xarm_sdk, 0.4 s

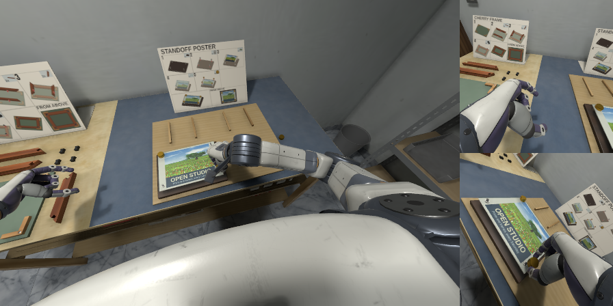R 397 -50 84, 0 -1 -100, 88 47 0, 11, tips 15 28 124, 15 63 125, 7 45 62, -10 43 56, -22 42 51. L 428 401 150, 28 -58 -77, -90 -44 0, 38, tips 11 -9 124, 21 -88 125, 5 -36 72, -9 -34 63, -20 -35 59. Base. Head -15 56. Camera 119 -18 584, 54 -14 -83, -26 -97 0
right.set_servo_cartesian([397.4, -50.3, 84.2, -179.8, 0.4, 117.9])
right.set_gripper_position(97)
right.move_thumb(15.2, 28.1, 124.0)
right.move_index(15.2, 62.9, 125.2)
right.move_middle(6.8, 45.1, 62.5)
right.move_ring(-10.1, 43.2, 55.9)
right.move_little(-22.0, 42.0, 51.1)
left.set_servo_cartesian([427.8, 401.1, 149.9, -179.9, -40.0, -63.9])
left.set_gripper_position(333)
left.move_thumb(11.2, -9.3, 124.0)
left.move_index(21.3, -88.0, 125.0)
left.move_middle(5.3, -35.8, 72.0)
left.move_ring(-9.0, -34.4, 63.0)
left.move_little(-20.3, -35.1, 58.7)
base.move(0.0, 0.0, 0.0)
head.move(-15.0, 56.1)

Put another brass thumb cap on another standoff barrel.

right.set_servo_cartesian([394.6, -45.2, 76.0, -179.8, 0.4, 117.9])
right.set_gripper_position(0)
right.move_thumb(16.2, 39.6, 121.2)
right.move_index(17.2, 52.2, 122.0)
right.move_middle(6.8, 45.2, 62.4)
right.move_ring(-10.2, 43.5, 55.6)
right.move_little(-21.6, 42.0, 51.2)
left.set_servo_cartesian([427.7, 401.0, 150.0, -179.9, -40.0, -63.9])
left.set_gripper_position(329)
left.move_thumb(11.4, -9.3, 123.5)
left.move_index(21.7, -87.5, 125.4)
left.move_middle(5.4, -35.6, 72.4)
left.move_ring(-9.1, -33.9, 63.8)
left.move_little(-19.7, -35.2, 58.6)
base.move(0.0, 0.1, 0.0)
